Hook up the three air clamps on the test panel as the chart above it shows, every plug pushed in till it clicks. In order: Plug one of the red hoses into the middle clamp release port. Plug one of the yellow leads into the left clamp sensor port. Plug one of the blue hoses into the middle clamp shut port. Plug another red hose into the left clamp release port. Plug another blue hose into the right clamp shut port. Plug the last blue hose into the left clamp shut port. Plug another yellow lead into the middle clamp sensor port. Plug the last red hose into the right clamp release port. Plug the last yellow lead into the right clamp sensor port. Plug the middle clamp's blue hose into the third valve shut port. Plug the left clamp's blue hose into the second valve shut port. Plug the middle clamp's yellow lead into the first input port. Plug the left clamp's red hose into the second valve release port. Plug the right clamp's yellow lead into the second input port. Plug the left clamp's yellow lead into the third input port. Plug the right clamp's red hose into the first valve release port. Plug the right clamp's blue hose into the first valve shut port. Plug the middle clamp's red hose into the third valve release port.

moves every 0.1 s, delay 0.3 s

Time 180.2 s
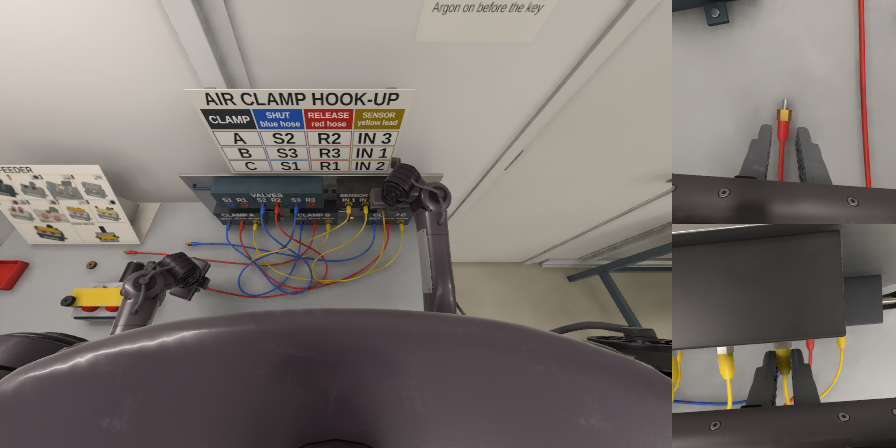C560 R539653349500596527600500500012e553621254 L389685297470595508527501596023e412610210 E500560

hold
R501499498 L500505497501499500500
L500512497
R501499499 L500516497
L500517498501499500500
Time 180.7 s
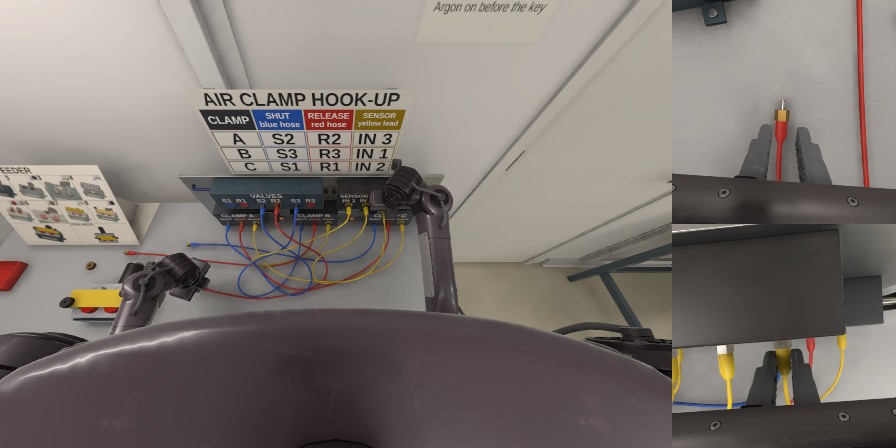C560 R539653347500596529600500500012e554622251 L389685296470595508527501596023e412610208 E500560

L501513499
L501506499500500500500
L501502499
hold
hold
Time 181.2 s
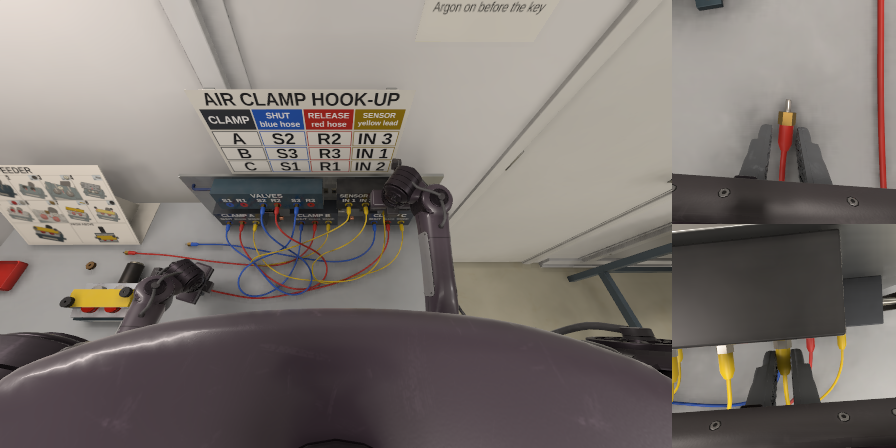C560 R539653348500596529600500500012e554622252 L389693296470595508525499597023e408608209 E500560

R501499498500500500510 L502500498500500500477
hold
hold
hold
L501500499
hold
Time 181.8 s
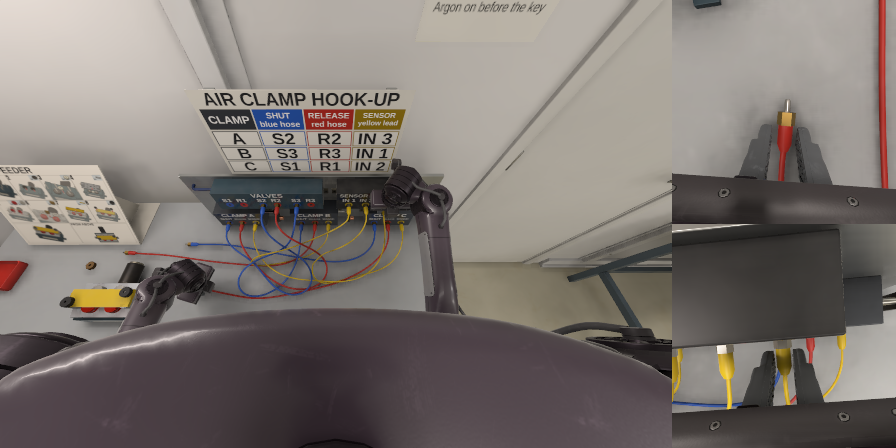C560 R539653348500596529600500500022e554622252 L389693296470595508525500597022e408608209 E500560

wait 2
R501496499501500500500 L501496499
R501492497502500500500 L501491499500501500500
R504489494505499501500 L501482500500503500500
R508486492508498501500 L502475500500505501500e504500496
R513486488511498500500 L504469502501507502500e503499495
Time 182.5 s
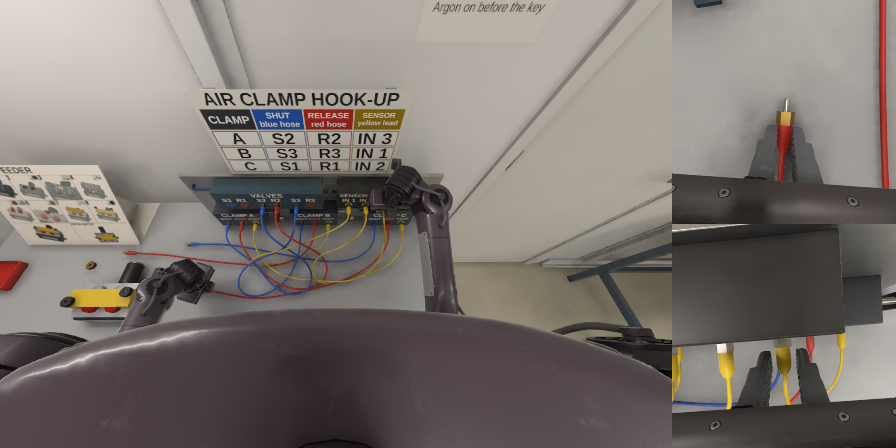C560 R539652348500596529600500500022e554622252 L389693296470595508526500597012e408608209 E500560

R518487485514497500500 L506465505502510503500e504500496
R523490483515495501500 L509464507502513504500e501500496
R526492481515494500500e574485461 L511463510502515505500e497497498
R529492478514494500500e581471456 L511464512502517505500
R531490476513493500500e568462451 L512465512503517505500
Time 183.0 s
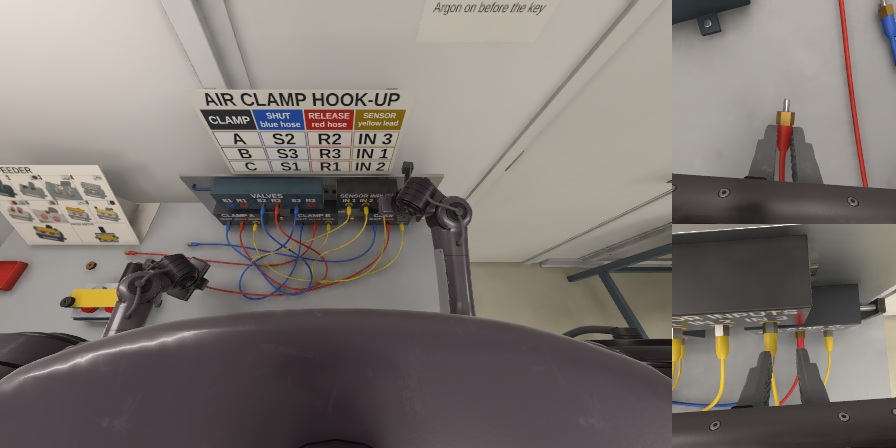C560 R546645342498588548600500505022e570623237 L391677298469594514539499592012e410607205 E500560

R533488475511492500500e545462451 L512465512503517505500
R533488474508492500500 L513467513503517505500
R532491475505492500500 L514472516502517505500
R529495478502493501500 L517479518501518504500
R522501484498495501500 L520488522500518504500
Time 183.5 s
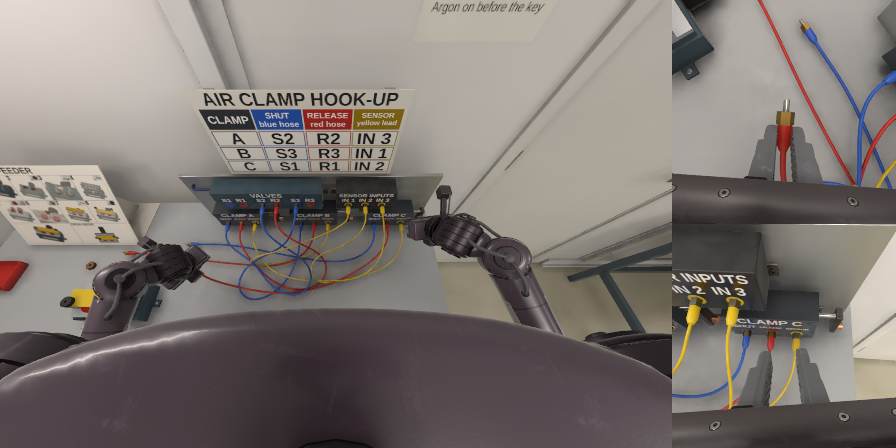C560 R560640332491576565599498516022e597608216 L396660304467590528564500577012e408606205 E500560

R515505489497496501500 L523494525499517503500
R508507495497498501500 L523498527498517503500
R503507498497499501500 L524500526498517502500
R500504499 L523499524497517502500
L522499523495517502500e533523537
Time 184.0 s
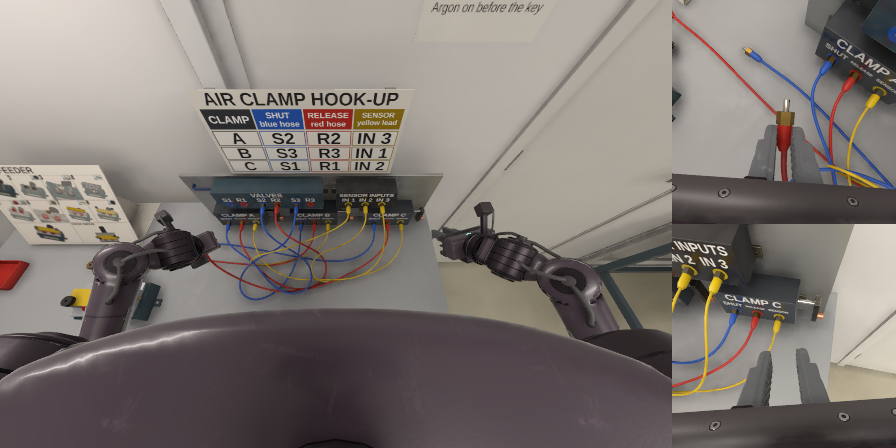C560 R573639322482574565596499527022e603597203 L406650316471587539585505552012e407610214 E500560

L521499523494516501500e562530542
L521499523493515501500e578526543
L519501522493514501500e568514540
L515503521493511501500e543503534
L508505518494507500500e519499526
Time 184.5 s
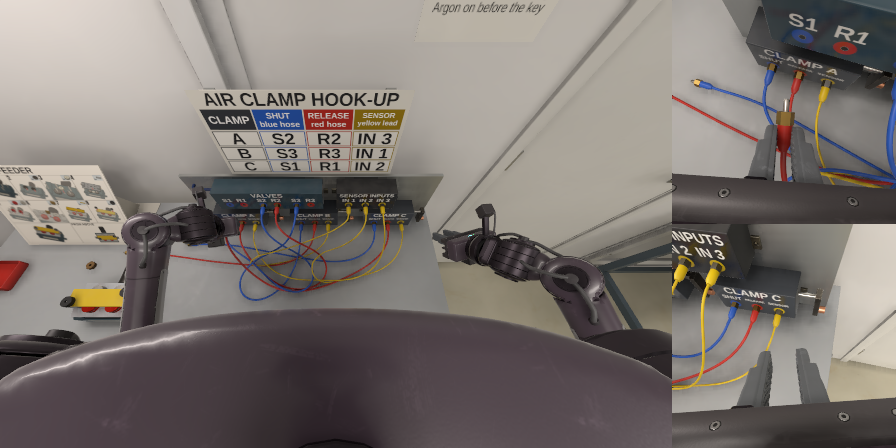C560 R574641321481576563596501528022e605597204 L420650331482590540598511518012e431622238 E500560

L502506515495505500500e504497518
L499504510496503500500e497498511
R499499498 L499503505e496499506
Le495500502
L499500499
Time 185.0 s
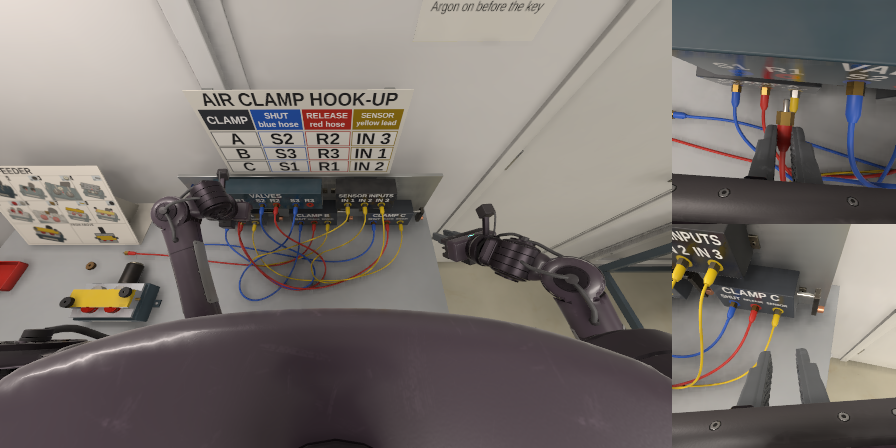C560 R574641321481576563596501528022e604597203 L425652341487594532599513501012e442622249 E500560

hold
hold
hold
hold
R498499499
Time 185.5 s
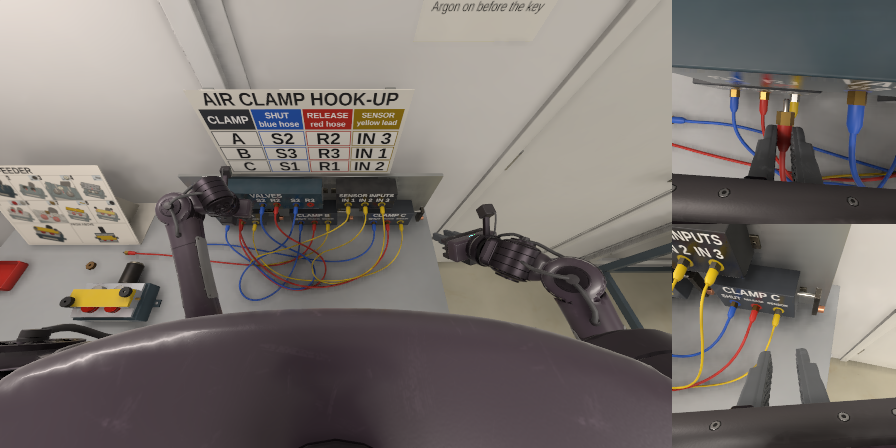C560 R574641321481575563596501528022e604597203 L425653343487594530599513500012e441622251 E500560

R497499499 L498500499
hold
hold
L499499499
hold
L499499500
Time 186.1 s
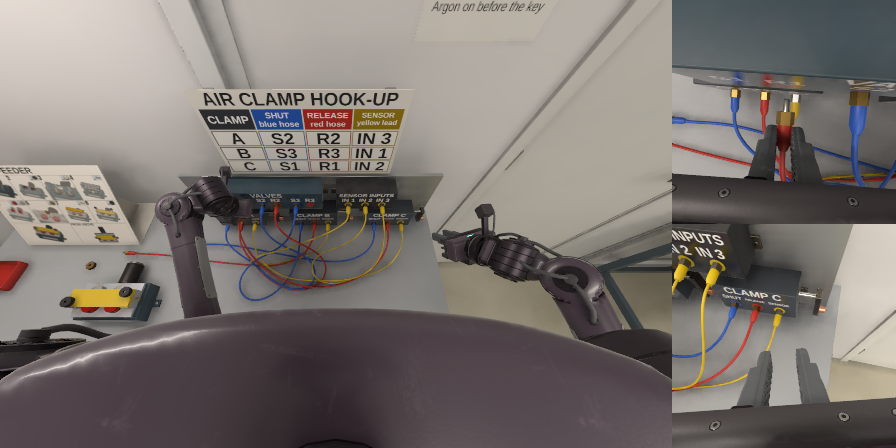C560 R574641321481576563596501528022e604597203 L425653343487594530599513500012e440622250 E500560

L499498503499500500500
L500498506498500500500e504498509
L500498507e499498506
L499499507e494498504
L498499507e493498504
R499499498 L499499507e493498505
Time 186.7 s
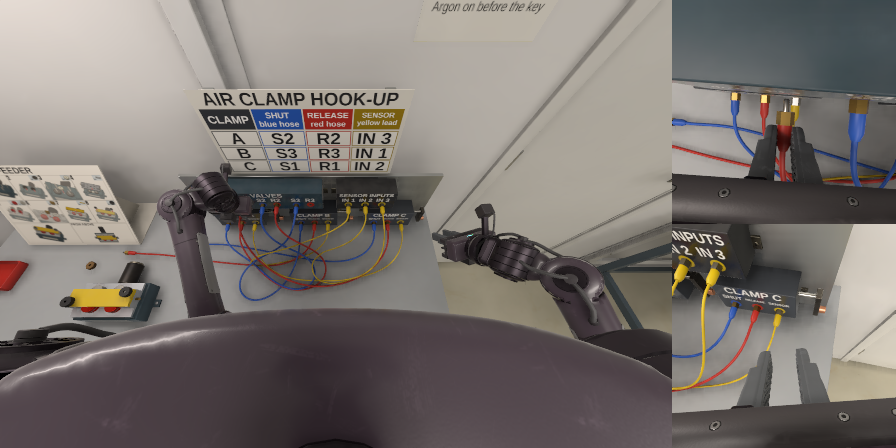C560 R574641321481576563596501528022e604597203 L425653345487595528599513500012e441621253 E500560

L499499509e492497505
L499498510e493498504
L499498511e493498504
L499498512e492498504
Le494498502
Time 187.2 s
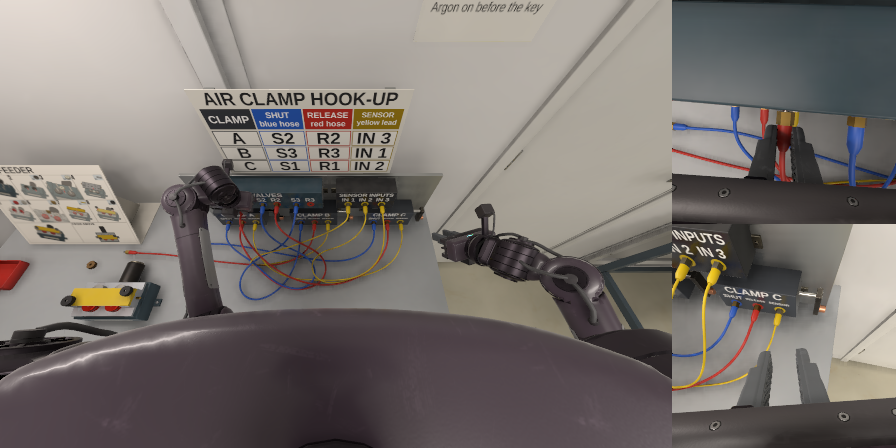C560 R574641321481575563596501528022e604597205 L425653349487595527599513500012e440621256 E500560

L499498507
L499498504
L499499502
L499499499
L499499498
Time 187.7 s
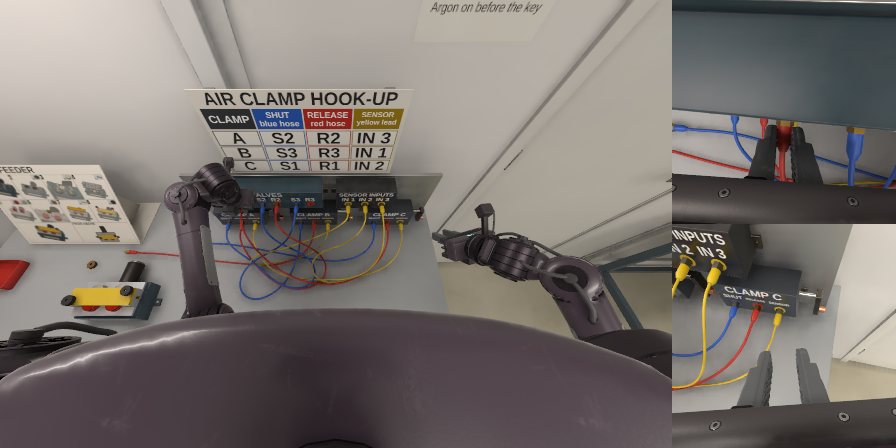C560 R574641322481575563596501528022e604597205 L425653350487595527599513500012e439621258 E500560

L499499498
hold
hold
hold
hold
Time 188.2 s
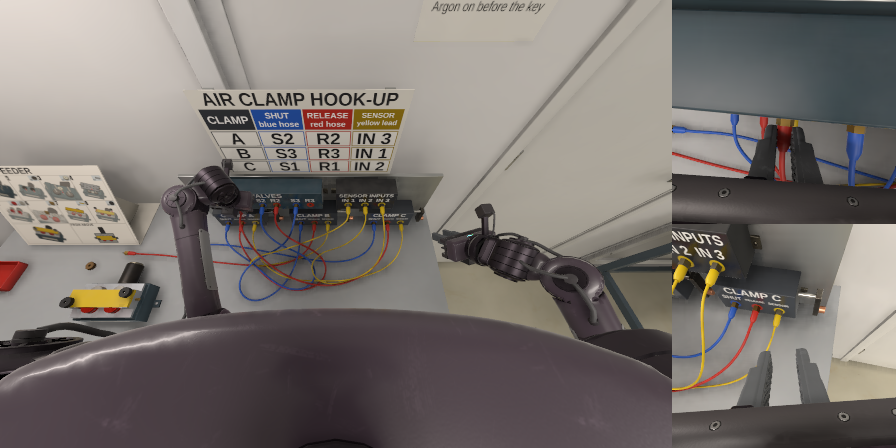C560 R574641321481576563596501528022e604597203 L425653348487595528599513500012e439621254 E500560

L499499499500500500510
hold
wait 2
L500499499
L501496499
L500492498
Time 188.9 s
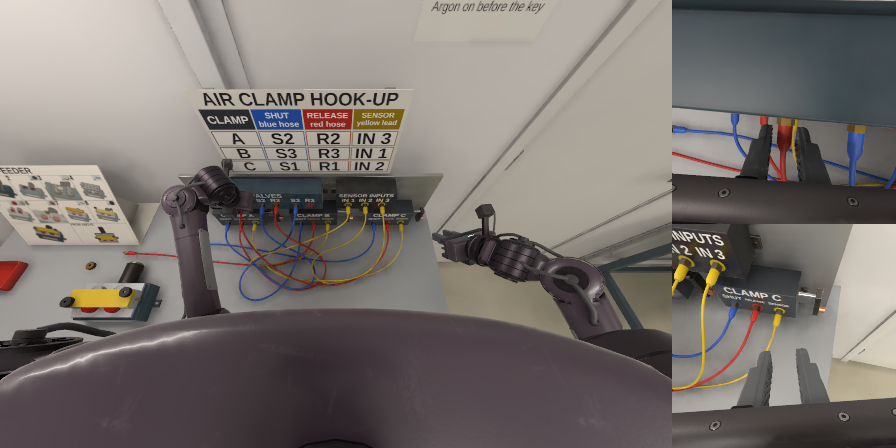C560 R574641321481575563596501528022e604597203 L424653348487595528599513500022e439621254 E500560

L497490496500498499500
L494490495500494499500
L488494494500490500500
L483500494501487499500
L478506494501485499500
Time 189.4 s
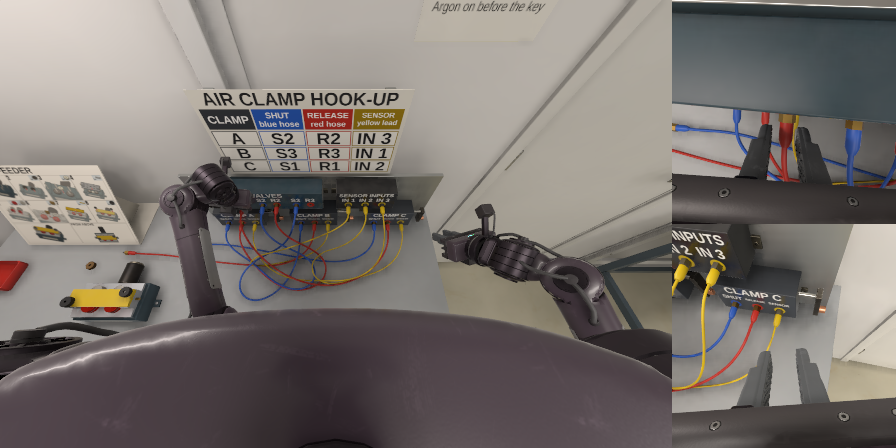C560 R574641321481576563596501528022e604597203 L424650348488595528599513501022e443621255 E500560

L475509494501483499500
L475509493501482499500
L475508493500482499500
L475505494501483499500
L474503494501483499500
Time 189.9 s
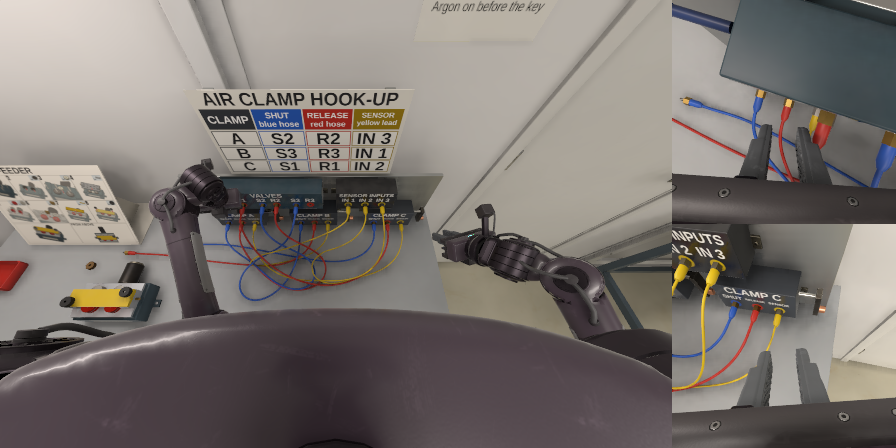C560 R574641321481575563596501528022e604597203 L415651345482595526596511526022e438621253 E500560

L473502494501482499500
L472500494501482499500
L472499494502483499500
L473501494502483499500
L474504494501482499500
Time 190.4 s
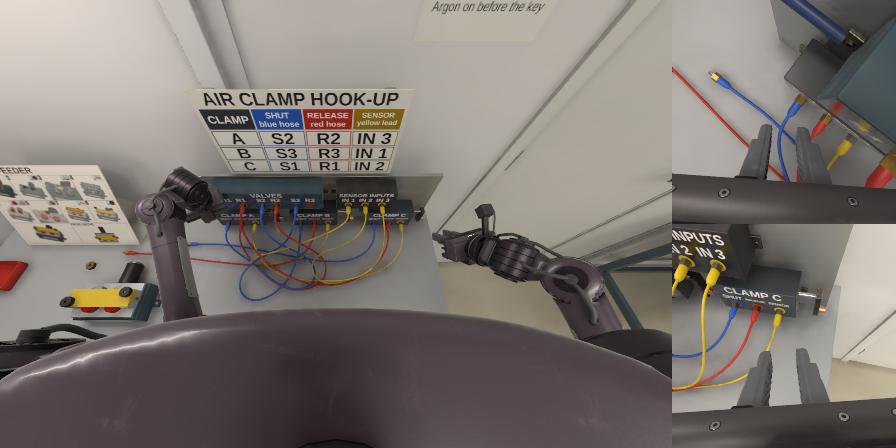C560 R574641321481576563596501528022e604597203 L401654342477595519582508557022e431621251 E500560

L475508495501482500500
L478514496501483500500
L480520496502482500500
L482522496502482500500
L483523496502483500500
